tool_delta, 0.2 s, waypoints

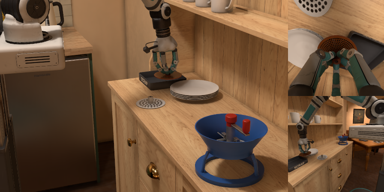R 86 573 1892, 12 99 3, 26 -6 96, 15, tips 0 -15 146, 16 -5 146, 11 14 146, -8 13 146, -13 -5 147. Base. Camera 666, -1 34 94, 100 3 0

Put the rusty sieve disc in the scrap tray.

R531551510499500500486t500515492i480506488m486482487r513481486l521509486 B500500500
